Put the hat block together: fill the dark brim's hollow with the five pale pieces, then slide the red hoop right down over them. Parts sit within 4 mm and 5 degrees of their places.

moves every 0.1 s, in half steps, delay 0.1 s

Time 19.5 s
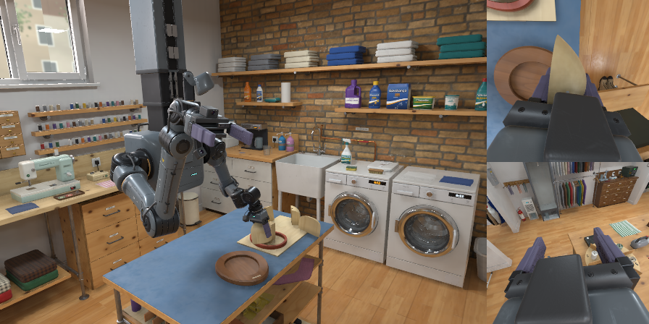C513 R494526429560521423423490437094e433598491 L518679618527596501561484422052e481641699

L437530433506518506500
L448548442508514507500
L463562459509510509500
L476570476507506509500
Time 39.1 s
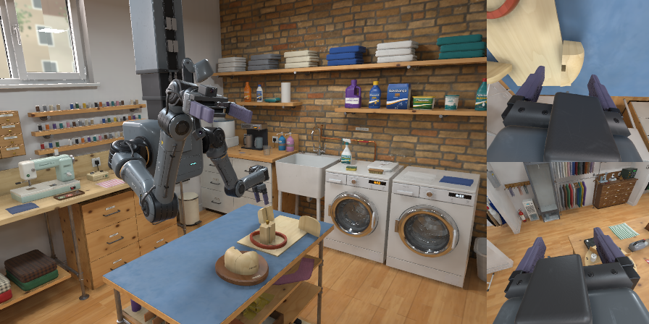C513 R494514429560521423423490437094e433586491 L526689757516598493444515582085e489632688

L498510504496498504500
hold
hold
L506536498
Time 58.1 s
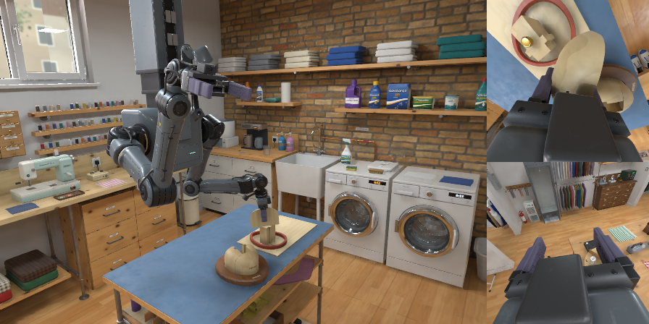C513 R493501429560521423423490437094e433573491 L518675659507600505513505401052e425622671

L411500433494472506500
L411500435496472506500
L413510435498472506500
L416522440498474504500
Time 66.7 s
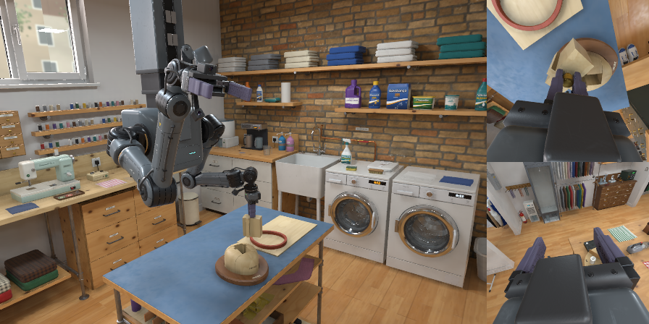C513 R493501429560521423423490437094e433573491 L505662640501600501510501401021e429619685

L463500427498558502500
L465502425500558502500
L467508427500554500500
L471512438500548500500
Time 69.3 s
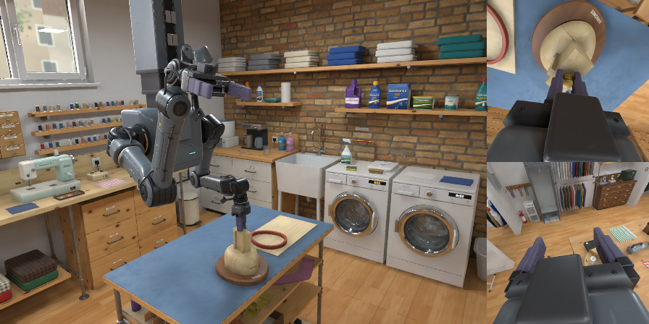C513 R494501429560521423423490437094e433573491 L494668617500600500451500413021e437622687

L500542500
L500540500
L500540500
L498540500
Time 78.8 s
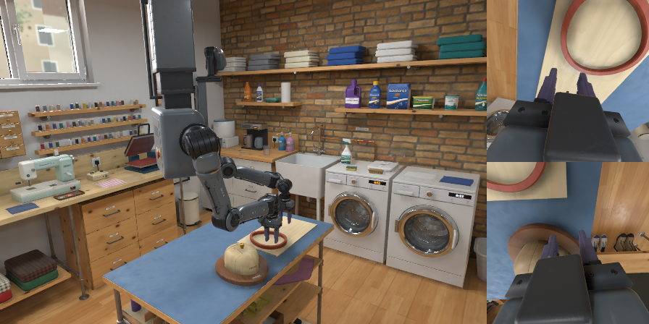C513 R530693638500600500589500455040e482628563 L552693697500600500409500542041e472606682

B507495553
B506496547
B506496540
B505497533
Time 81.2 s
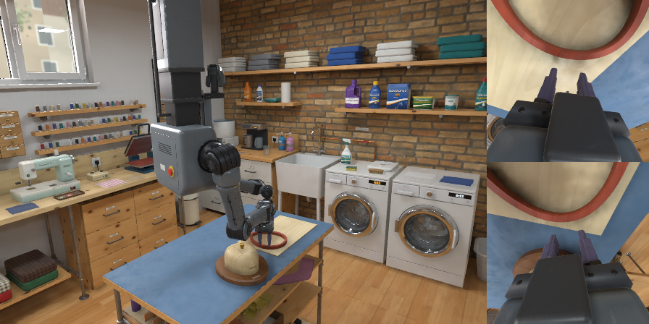C513 R524710657500600500597500474040e492645574 L533710719500600500403500522041e458623688

hold
L502502500
R506502496500502500500 L510504497500502500500
R512508495 L519508493500504500500
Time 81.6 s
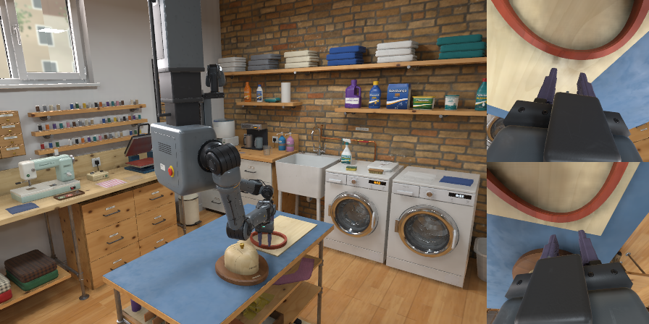C513 R524710657500600500596500474040e492645573 L534711719500600500403500523041e459622688

R510524495500502500500 L514522495
R504538498 L504536498
R499538508 L497538492
R501530514 L497530486
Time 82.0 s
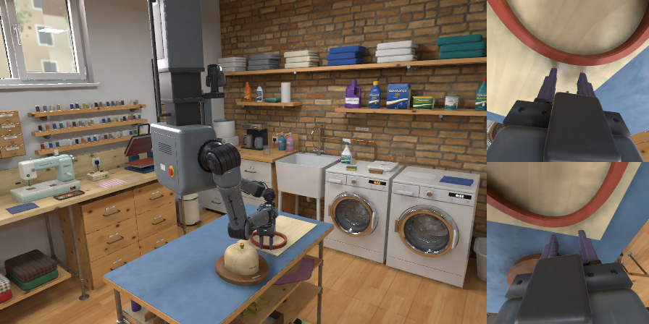C513 R526717657500600500596500473040e494645575 L535717717500600500403500524041e465617687

R501514516 L499516484
R501504514 L499504486
R499500512 L499500490
R499500510 L499500492
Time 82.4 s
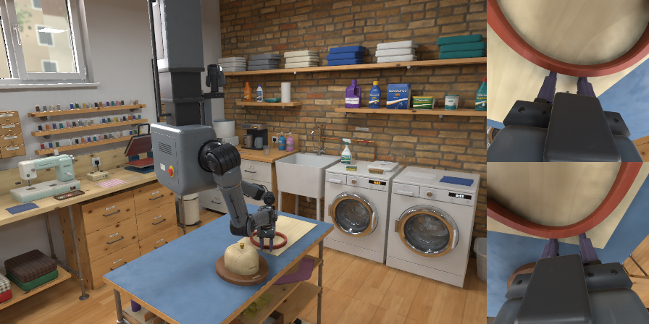C513 R526719660500600499596500473040e496643578 L535719715500600500403500524041e464619686

hold
hold
hold
R500496506 L501498492
R500486506e500488504 L501490492e502488498
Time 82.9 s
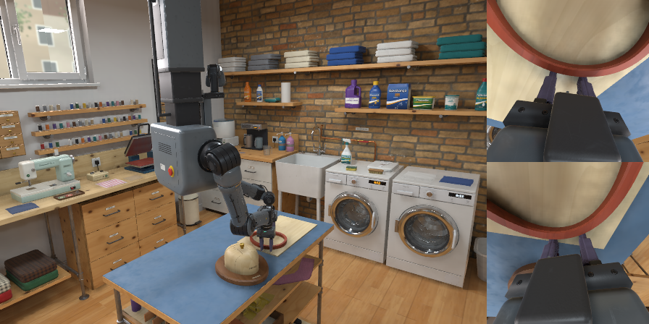C513 R526719660500600499596500472040e496643578 L535719715500600501403500524041e463620686

R501472508e500472504 L501476492e502472498
R501460510e500460504 L502462494e502462498
R501450508e500458502 L500454494e496464500
R499444508e498458500 L499450492e492466499
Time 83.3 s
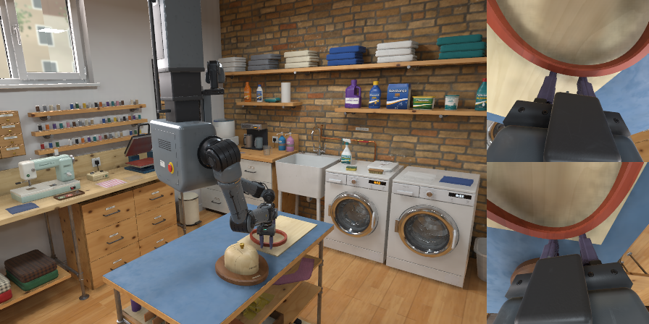C513 R526713660500600499596500472040e496636578 L535712715500600501403500524041e463613686

R499446508e498458500 L501452492e494464500
R499452508e500458502 L501458492e498460498
R499456508e502458502 L501460492e502458498
R499456508e500458502 L501462492e502460498
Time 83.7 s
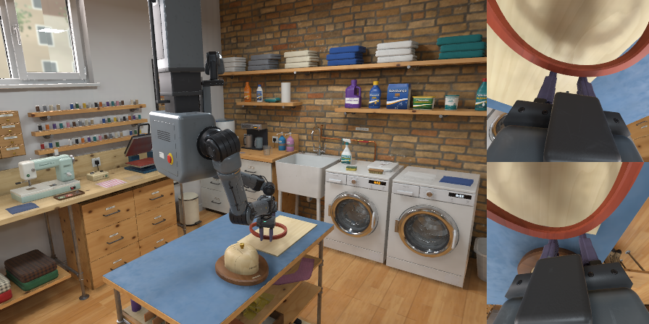C513 R526702660500600499596500472040e496627578 L535702715500600501403500524041e462604686

R501456508e500460502 L500460494e500460498
R499458508e500460502 L498462494e500460498
R499458508e500458502 L499462492e502460498
R499456508e500458502 L499462492e502458498
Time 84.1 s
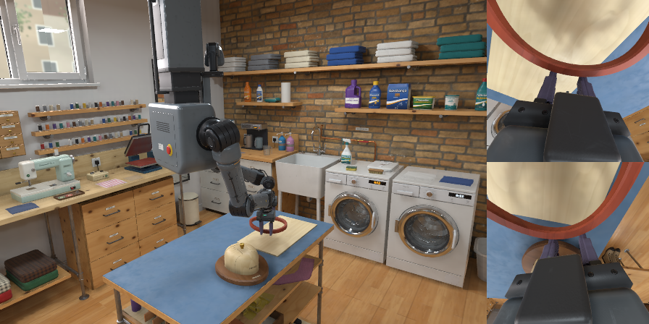C513 R526693660500600499596500472040e495618578 L535693715500600501403500524041e462595686

R499454508e500458502 L500460494e502458498
R501456508e502458502 L500460494e502460498
R501458508e502458504 L501462492e502458498
R499466508e502458504 L501472492e508454497
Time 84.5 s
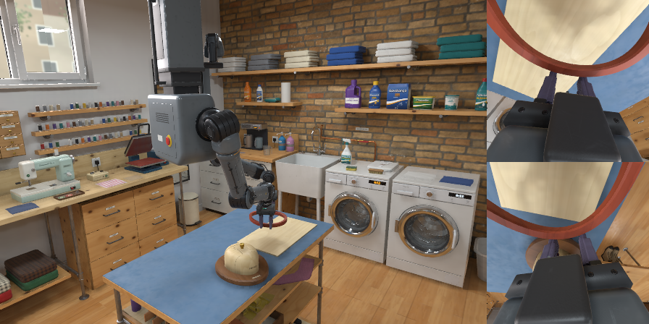C513 R526684660500600499596500472040e496609578 L535684715500600501403500524041e462586686

R499478508e502468504 L500484494e510462497
L501494492e506484496
hold
hold
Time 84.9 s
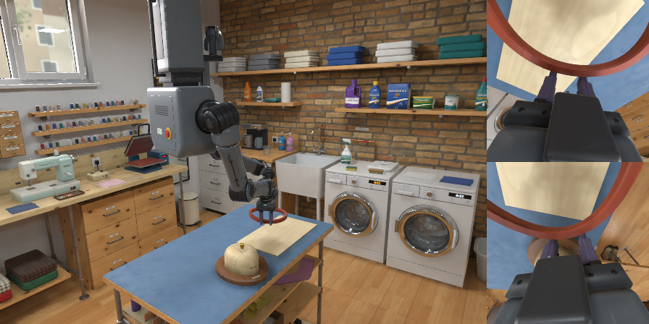C513 R526681660500600499596500472040e496605578 L535681715500600501403500524041e464581685

hold
R508496497502486500500 L483500483498488500500
R515496483502472500500 L464502469498474500500
R514496477502466500500 L455504463498468502500
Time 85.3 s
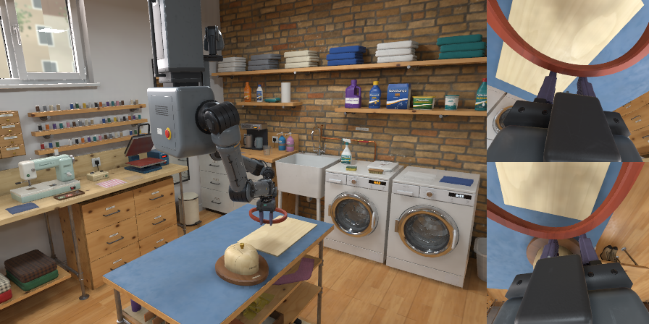C513 R528681658500600499598500479040e496605576 L532680714500600501402500517041e456588684

R518496479502466500500 L459502461498468500500
R519496485502468500500 L461500463498468500500
R515496485502466500500 L459502459498468500500
R513496487502466500500 L459502457498470500500
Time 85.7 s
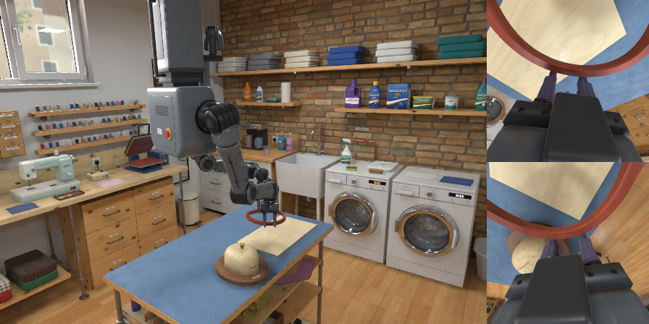C513 R531681652500600499600500503040e498606572 L523681707500600501400500492041e443599678

R513498489502466500500 L461500455496470500500
R513498491504466500500 L461500455498468500500
R513496493504466500500 L463500453498468500500
R511498493502468500500 L464500451498470500500
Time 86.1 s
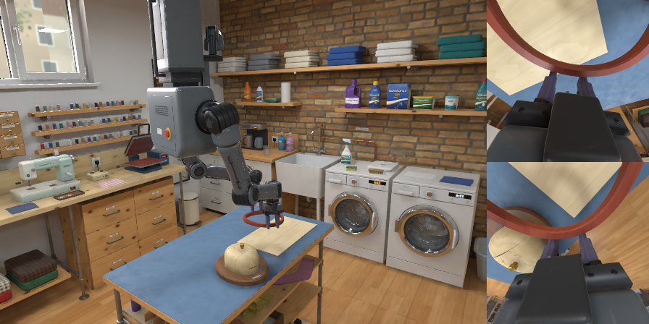C513 R535681648500600499596500527040e501606570 L513681699500600501405500469041e431606669

R508498497502468500500 L466500451498470500500
R508496497502466500500 L466500447498468500500
R506496498502466502500 L468500447498468498500
R504498500502468502500 L470500446498470498500
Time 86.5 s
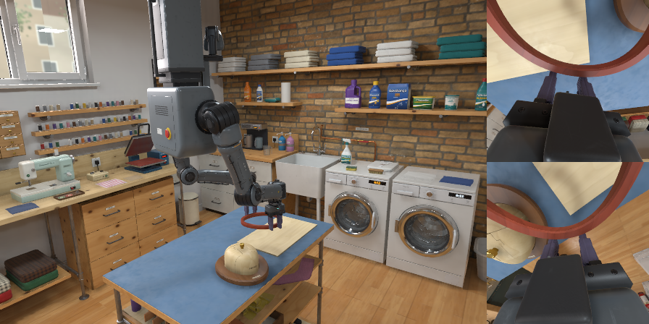C513 R538681645500600499587500550041e503606569 L504681690500600501416500446041e421610660

R502498502502468500500 L470498446498470500500
R500498502502466500500 L472498444498468500500
R500500502502466502500 L474500442498468498500
R498500504502468502500 L476498442498470498500
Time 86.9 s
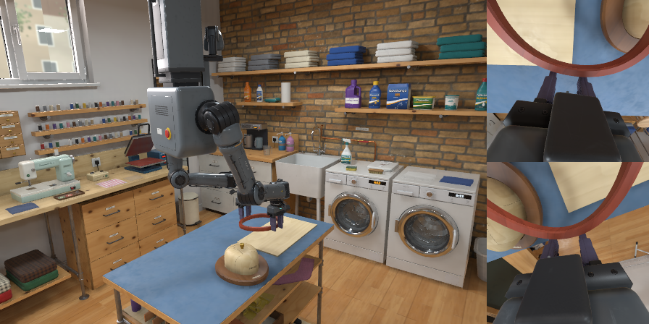C513 R540681644501600499572500569041e507605569 L496681679500600501431500428041e411611653

R494498504502468502500 L476498442498470498500
R492498505502466502500 L478498442498470498500
R490500505502466502500 L480498442498470498500
R490500505502468502500 L482498441500468498500
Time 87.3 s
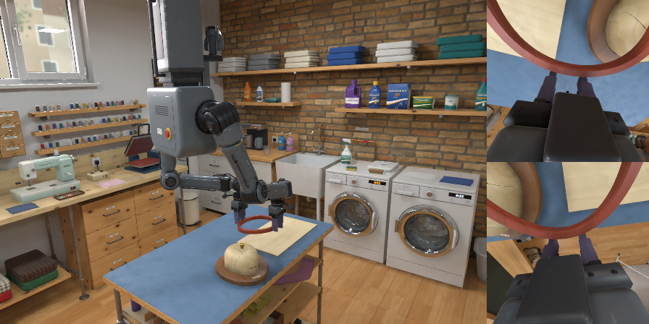C513 R540681644500600499553501585040e510604569 L489682667500600500450500413041e401611650

R488500505502468502500 L484498441500468500500
R483500507502466502500 L486498441498470498500
R483500507502466502500 L488498441498470498500
R480502504502468502500 L488498439498468498500
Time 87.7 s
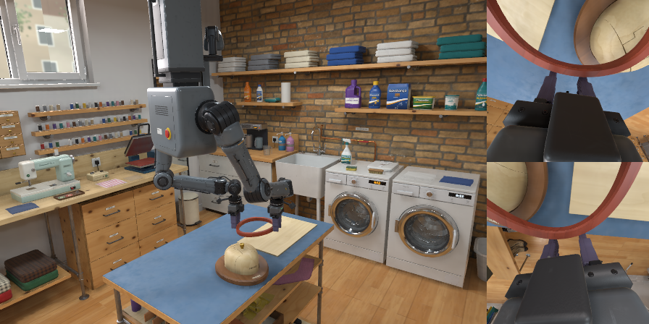C513 R539681644501600499531501595040e513602569 L484682655499600500472500404041e395610650

R478500504502468502500 L490498439500468498500
R476500504502468502500 L492498441500470498500
R474500504500466502500 L496498444498470498500
R472502502500466502500 L498496442498468496500
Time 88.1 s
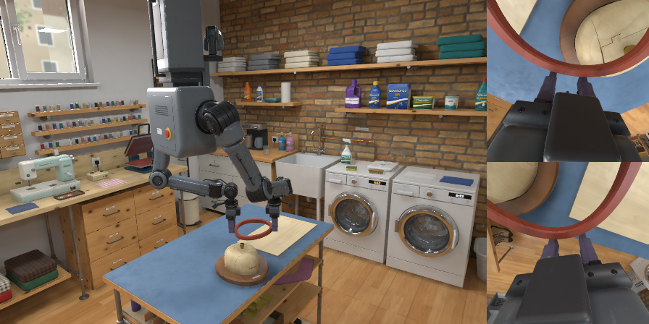C513 R536681645501600500508500600040e514602569 L480682642499600501496500400041e392610651

R470502502500468504500 L498496442500468496500
R468502502500468504500 L500498444500470498500
R468502502502468502500 L502498446500470498500
R466502499500468502500 L504498446500468498500
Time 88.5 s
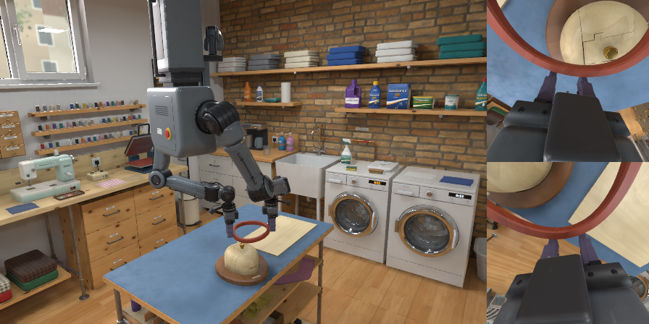C513 R531681645501600500483500599040e516601569 L478682629499600500521501402041e394610653

R462502497500468504500 L504498446500468498500
R460500497500466504500 L506498448500468498500
R460502493500468502500 L508498448500470498500
R460502493500468502500 L510498451500470496500
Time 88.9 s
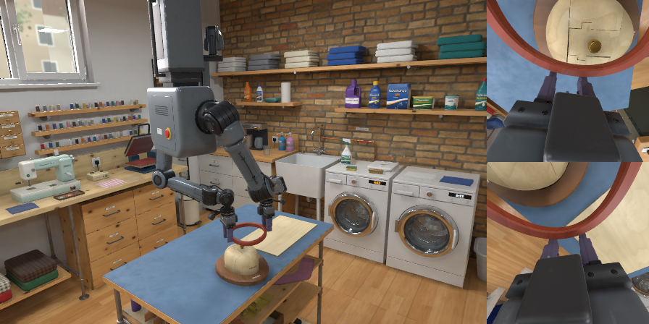C513 R525681645501600500460500592040e516601569 L477682617499600500544501410041e398611651

R459502491498468504500 L510498451500468496500
R455504491498468502500 L512502453500468498500
R455508489500466502500e489508491 L513506455500468498500
R455514485500466502500 L513510455500468498500
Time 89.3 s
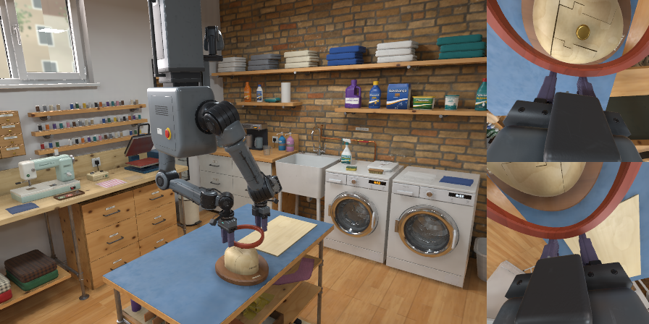C513 R517682645501600500439501579040e515602568 L477682605499600500564500423041e404611646

R455524485498468502500 L513520457500470498500
R461542485498474502500 L514540467500474498500
R467554486500480502500 L512552477502480498500
R481538487498488502500 L507534488502490498500
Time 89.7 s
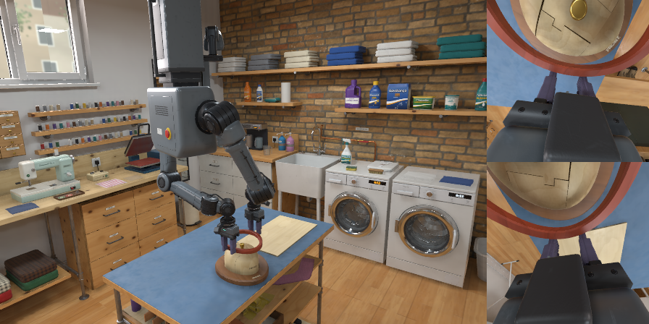C513 R509688643501600501424500565040e515602566 L479689596499600500579500439041e407610635

R490514493 L506510500
hold
hold
hold
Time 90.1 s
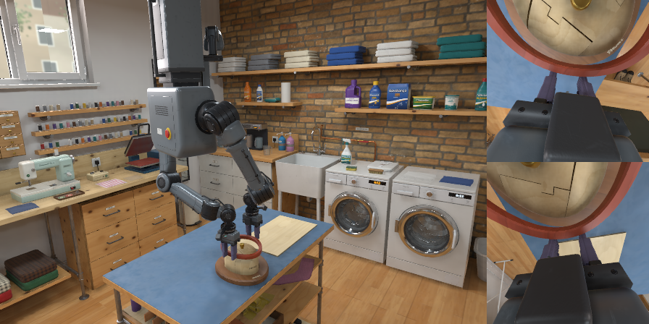C513 R508692642501600500421501562040e515602567 L479692594500600500581500441041e407610634

hold
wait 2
Le502504522
Le505506534
R496502496 L503502508e506504531
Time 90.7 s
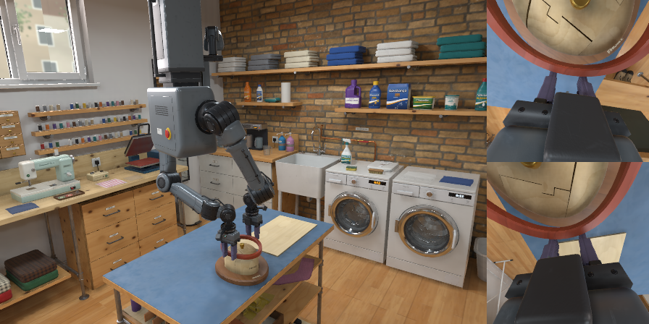C513 R508692642501600500421500562040e515602567 L479692594500600500581500441041e407610637

R494514494 L504514506e503502514
R492528493 L502528506e502500500
R492536493 L502536506
R496538494500500502500 L503538508
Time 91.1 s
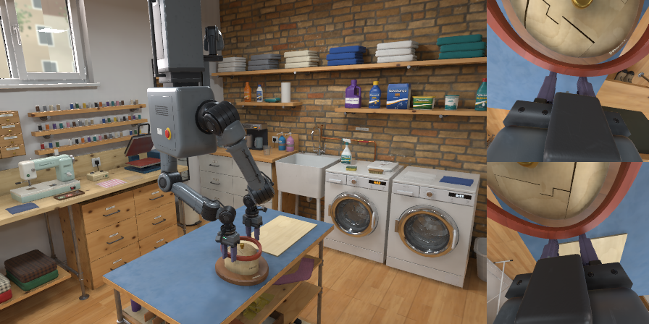C513 R507695642501600500422500562040e515602568 L479696594500600500581500441041e408610637

R496540494 L506538506
R496540494 L506538506
R494540496 L504538506
R494540496 L504538506
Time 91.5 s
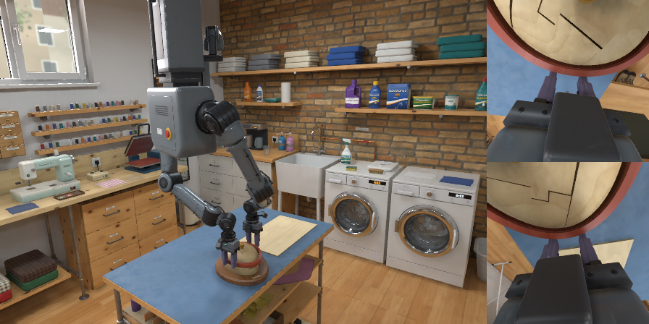C513 R508704642500600501422500562040e514601571 L479704594500600500581500441041e410610634

R494538494498500500500 L504536506e518500499
R496534494 L504532506
R494528494 L504528506
R494524494 L506522504
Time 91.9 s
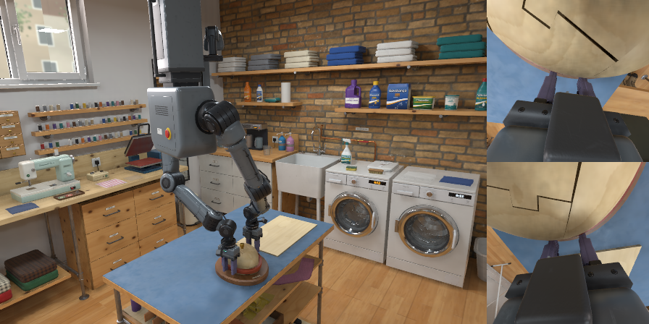C513 R507712642501600501422500562040e512601575 L478712594500600500580500441041e413609632

L506514506
R494506494
hold
hold
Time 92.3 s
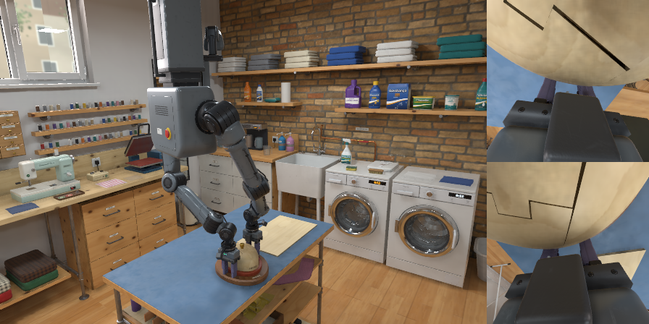C513 R507714642501600501422500562040e511601576 L478714594500600500581500441041e414609631

R502502504 L500500496
R507496515 L493496487
R512472525 L488474477
R514450525500500500540 L484450475500502500540
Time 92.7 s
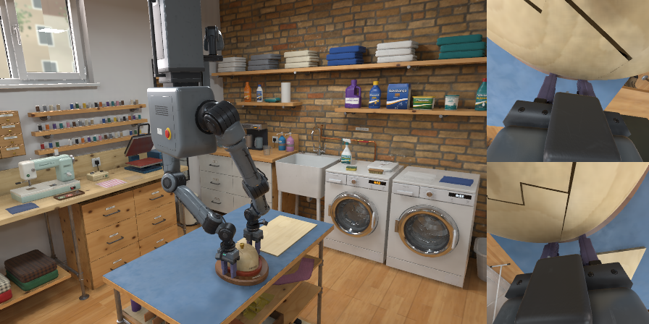C513 R509711645500600500422500562040e511600579 L477712592500600500581500441041e412609631

R516434523500500500540 L486434475500500500540
R514426523500500500540 L486428479500500500540
R512424523498500500540 L488424477500500500540
R514424523498500502540e506496502 L488424477500500502540
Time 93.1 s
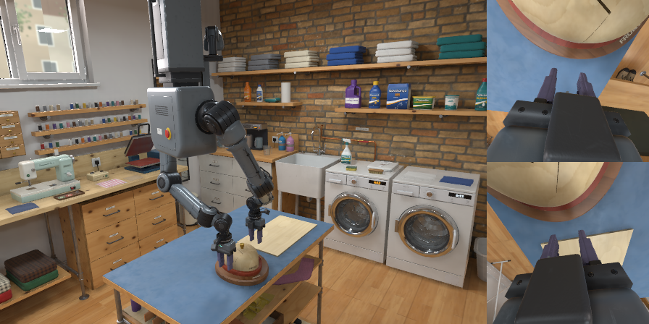C513 R512696650501600500422500562054e516598577 L474696586501600500580499440048e407610635

R514424525500500502540 L488424479500500502540
R510430521 L488428479502500500532
R507456515 L491456489
hold
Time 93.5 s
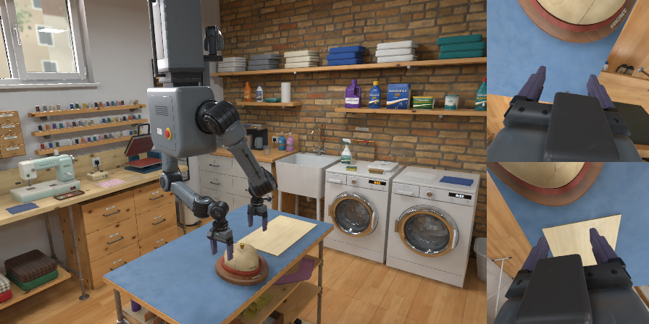C513 R515682654500600501422500562080e517598578 L471682582501600500580500440092e409611641

L498500500500500502500
R498500500
hold
hold
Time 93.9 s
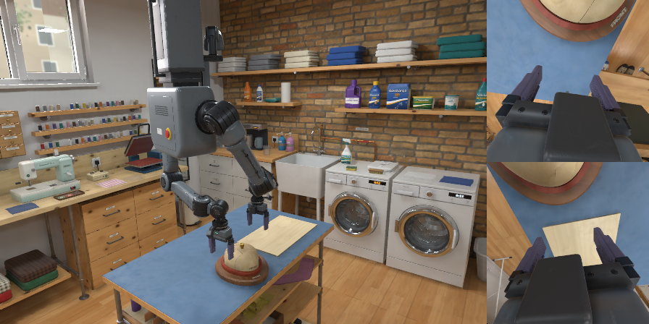C513 R515682654500600500422500562094e517597579 L471682582500600500580500440094e409611641

hold
hold
hold
hold
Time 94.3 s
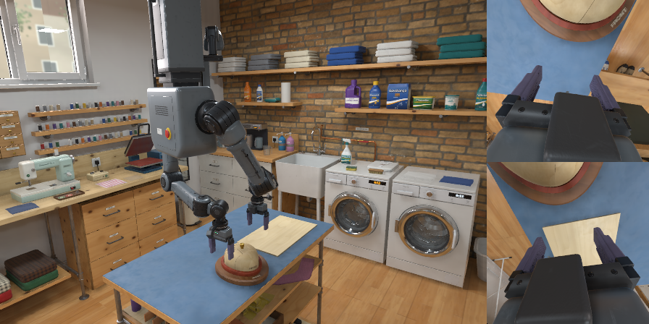C513 R515682654500600500422500562094e517597579 L471682582500600500580500440094e409611641

hold
hold
hold
hold
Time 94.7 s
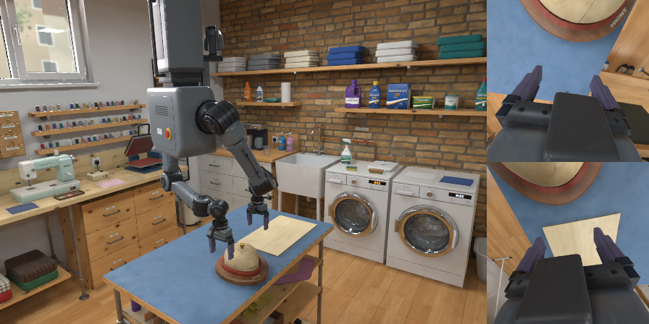C513 R515682654500600500422500562094e517597579 L471682582500600500580500440094e409611641

done
